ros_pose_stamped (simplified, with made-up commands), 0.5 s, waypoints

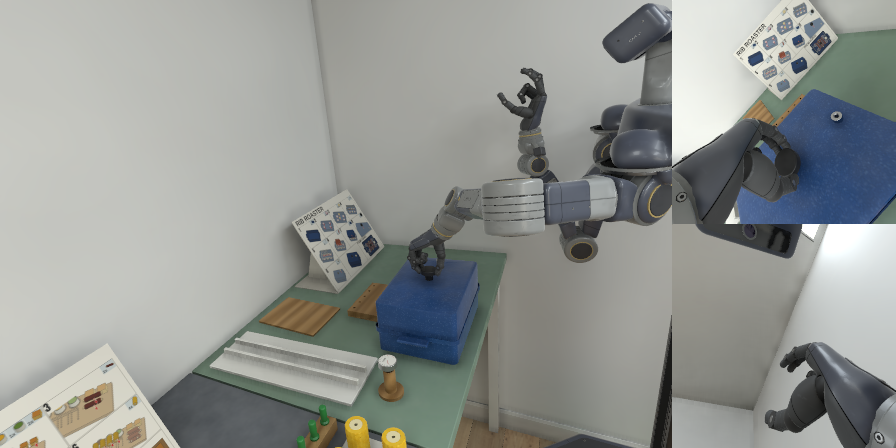R 336 -152 631, 66 14 74, -70 -26 67, 67, tips 15 6 124, 23 88 126, 6 88 125, -10 40 66, -22 39 60. L 509 152 185, 0 0 -100, -97 24 1, 35, tips 16 -22 124, 23 -73 125, 6 -73 125, -10 -40 64, -21 -39 57. Base. Camera 185 1110 694, 50 -80 -33, -86 -49 -13
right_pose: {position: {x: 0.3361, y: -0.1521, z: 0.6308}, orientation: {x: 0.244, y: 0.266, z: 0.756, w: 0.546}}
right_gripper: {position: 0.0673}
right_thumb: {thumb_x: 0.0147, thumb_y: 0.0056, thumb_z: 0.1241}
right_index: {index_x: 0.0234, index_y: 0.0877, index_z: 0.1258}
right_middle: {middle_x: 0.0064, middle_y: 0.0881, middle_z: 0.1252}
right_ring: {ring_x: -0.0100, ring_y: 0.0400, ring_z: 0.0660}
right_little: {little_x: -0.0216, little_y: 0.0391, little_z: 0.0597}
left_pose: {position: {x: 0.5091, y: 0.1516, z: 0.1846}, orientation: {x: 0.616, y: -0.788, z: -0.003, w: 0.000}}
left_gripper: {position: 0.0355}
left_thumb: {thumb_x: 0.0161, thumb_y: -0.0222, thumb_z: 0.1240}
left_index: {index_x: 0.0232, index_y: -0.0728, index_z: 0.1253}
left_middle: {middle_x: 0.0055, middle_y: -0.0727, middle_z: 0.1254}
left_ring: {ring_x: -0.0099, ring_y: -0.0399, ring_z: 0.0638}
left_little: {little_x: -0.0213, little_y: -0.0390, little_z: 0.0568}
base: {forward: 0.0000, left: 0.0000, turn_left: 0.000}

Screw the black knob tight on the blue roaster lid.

right_pose: {position: {x: 0.3363, y: -0.1531, z: 0.6309}, orientation: {x: 0.244, y: 0.266, z: 0.756, w: 0.546}}
right_gripper: {position: 0.0671}
right_thumb: {thumb_x: 0.0147, thumb_y: 0.0055, thumb_z: 0.1240}
right_index: {index_x: 0.0235, index_y: 0.0870, index_z: 0.1257}
right_ring: {ring_x: -0.0100, ring_y: 0.0405, ring_z: 0.0660}
right_little: {little_x: -0.0212, little_y: 0.0391, little_z: 0.0600}
left_pose: {position: {x: 0.5102, y: 0.1516, z: 0.1852}, orientation: {x: 0.330, y: -0.944, z: 0.001, w: -0.001}}
left_gripper: {position: 0.0205}
left_thumb: {thumb_x: 0.0170, thumb_y: -0.0495, thumb_z: 0.1162}
left_index: {index_x: 0.0222, index_y: -0.0578, index_z: 0.1213}
left_middle: {middle_x: 0.0061, middle_y: -0.0556, middle_z: 0.1204}
left_ring: {ring_x: -0.0098, ring_y: -0.0399, ring_z: 0.0591}
left_little: {little_x: -0.0208, little_y: -0.0395, little_z: 0.0535}
base: {forward: 0.0001, left: -0.0001, turn_left: 0.001}
